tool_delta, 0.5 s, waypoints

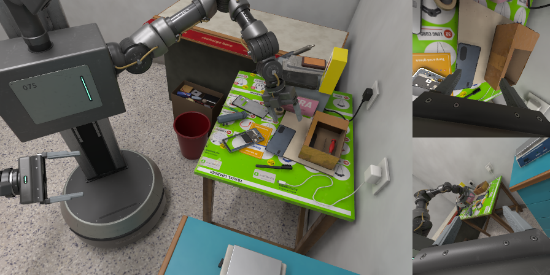R -322 582 376, 94 18 30, 17 50 -85, 94. L 314 709 714, 45 85 -27, 73 -52 -44, 86. Camera 818, 1 76 65, 100 -1 0

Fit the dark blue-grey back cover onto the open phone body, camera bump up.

R500500500 L491468572561500501497
